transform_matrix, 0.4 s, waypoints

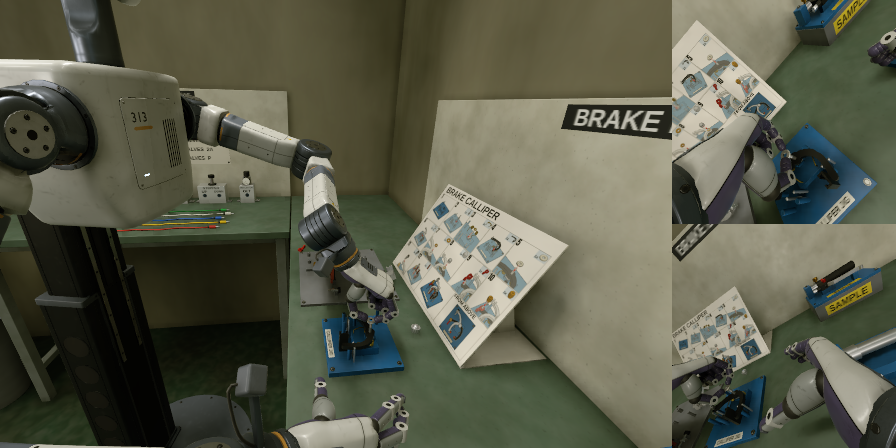R 538 -264 84, 18 91 -36, 98 -20 0, 96, tips 15 -12 123, 21 106 124, 4 106 125, -13 107 122, -28 104 102. L 564 -79 62, 0 0 -100, -100 6 0, 4, tips 18 -33 106, 19 -59 108, 6 -45 65, -10 -41 58, -22 -41 52. Base. Camera 520 -575 474, -6 93 -37, 100 8 2
right matrix: 0.069 0.981 0.183 0.538 0.358 -0.196 0.913 -0.264 0.931 0.002 -0.365 0.084; gripper: 0.096; thumb: 0.015 -0.012 0.123; index: 0.021 0.106 0.124; middle: 0.004 0.106 0.125; ring: -0.013 0.107 0.122; little: -0.028 0.104 0.102
left matrix: -0.058 -0.998 0.000 0.564 -0.998 0.058 0.005 -0.079 -0.005 0.000 -1.000 0.062; gripper: 0.004; thumb: 0.018 -0.033 0.106; index: 0.019 -0.059 0.108; middle: 0.006 -0.045 0.065; ring: -0.010 -0.041 0.058; little: -0.022 -0.041 0.052
base: 0.000 0.000 0.000

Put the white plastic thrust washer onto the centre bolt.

right matrix: 0.069 0.981 0.183 0.538 0.358 -0.196 0.913 -0.264 0.931 0.002 -0.364 0.084
left matrix: -0.059 -0.998 0.015 0.565 -0.998 0.058 -0.023 -0.080 0.022 -0.016 -1.000 0.061; gripper: 0.000; thumb: 0.018 -0.035 0.105; index: 0.019 -0.054 0.105; ring: -0.010 -0.042 0.057; little: -0.021 -0.040 0.053
